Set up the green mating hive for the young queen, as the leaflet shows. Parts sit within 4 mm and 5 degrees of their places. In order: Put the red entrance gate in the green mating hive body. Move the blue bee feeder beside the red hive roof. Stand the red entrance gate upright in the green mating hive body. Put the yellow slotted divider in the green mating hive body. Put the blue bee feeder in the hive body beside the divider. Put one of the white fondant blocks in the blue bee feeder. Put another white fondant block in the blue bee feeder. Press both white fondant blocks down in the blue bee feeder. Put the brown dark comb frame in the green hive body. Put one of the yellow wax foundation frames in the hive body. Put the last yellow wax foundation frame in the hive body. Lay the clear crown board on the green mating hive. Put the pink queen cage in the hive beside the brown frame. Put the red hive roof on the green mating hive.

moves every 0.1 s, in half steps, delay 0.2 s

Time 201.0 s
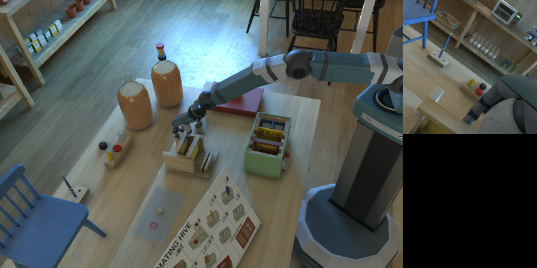C548 R456779498494599485406500534006t515531624i516560625m507544566e565686489

R528396526501504498500
R546410543500508500500
R561420554500510500500
R570426558499512497500
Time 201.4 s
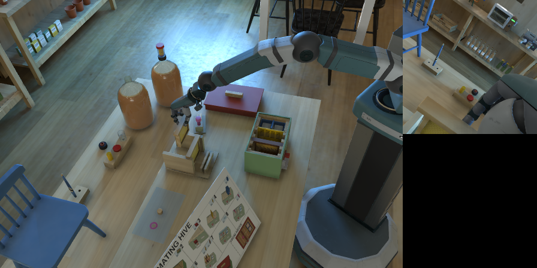C548 R459757501494599485406500535007t515531624i516560625m507545563e570669490

R571428557499512497500
R571428557501510498500
R572426555500510500500
R575426552500512500500
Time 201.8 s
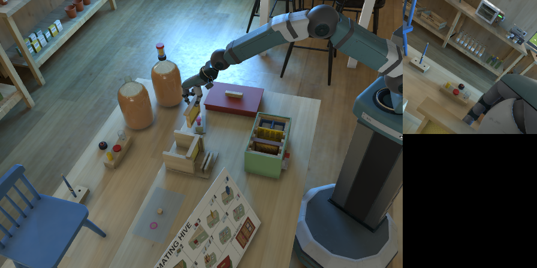C548 R472742512493599485409500542007t515531624i516560625m507545563e580650493

R576426550501512498500
R577426548499512497500
R576424546501512498500
R577424544501512498500
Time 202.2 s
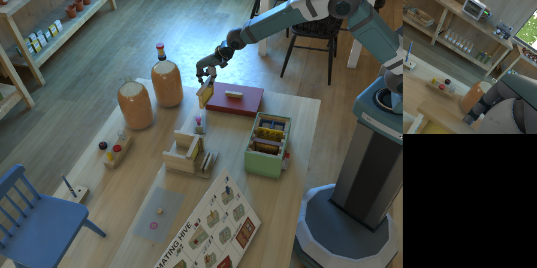C548 R487726522491599486413499549007t515531624i516560625m507545563e594636495

R562440533501508498500
R532470517
hold
Rt502513497i502489497
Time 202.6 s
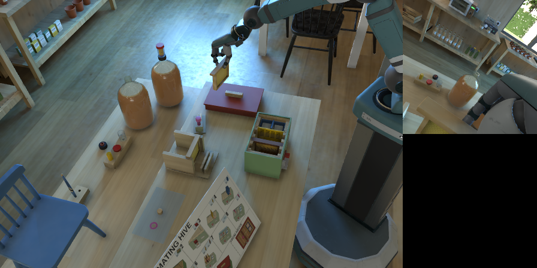C548 R502712530491599487417499556007t515531624i516560625m507545563e608626494

R499500502
hold
hold
R500500500
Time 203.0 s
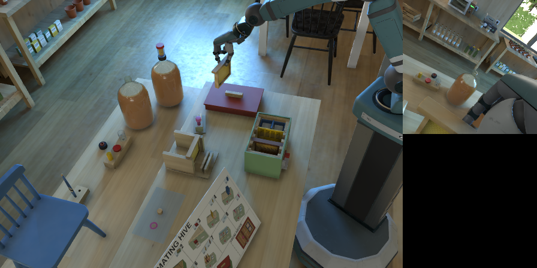C548 R503711531491599487417500556006t516531624i516561625m507545563e609625494

hold
hold
B500500501
B504500507
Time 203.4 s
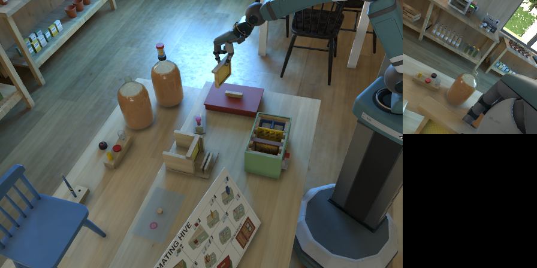C548 R503711531491599487417500556006t516532624i516562626m507545563e609625494

B512500518
B522501533
R496500494 B531501548
B538502559
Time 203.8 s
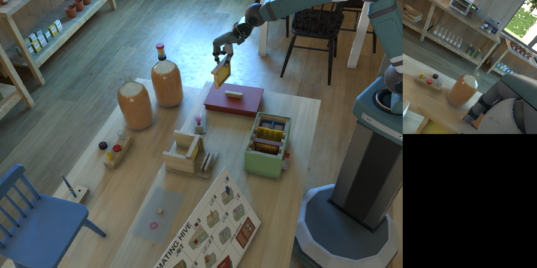C548 R502711528491599487416500554006t516532624i516562626m507545563e608625492

R501500498 B544503568
R501500498 B548504575
B551504580
B553504581
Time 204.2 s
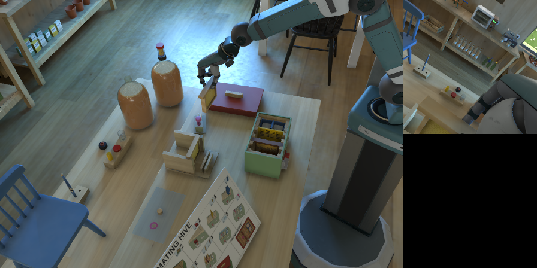C548 R487711492494599486409500541006t516532624i516562626m507545563e598625473

R501498498 B553504580
B552504578
B548504573
R502500501 B543504565
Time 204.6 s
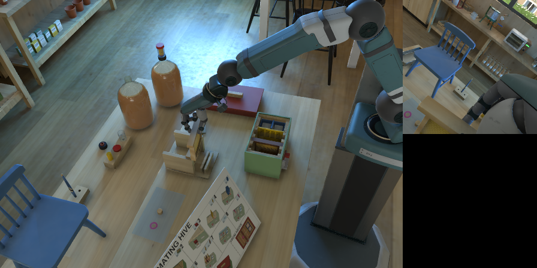C548 R476711436497599485402500519006t516532624i516562626m507545563e588625443

B537503554
B530502542
R501498503 B521502529
B512501517
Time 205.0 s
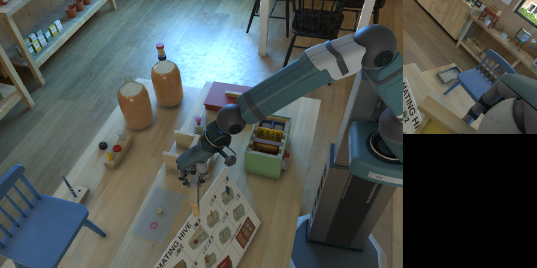C548 R478711387500599485400500499006t516532624i516562626m507545563e586625417

R499498506 B507501502
B511501488
B523500473
R498502495500502500500 B538500457
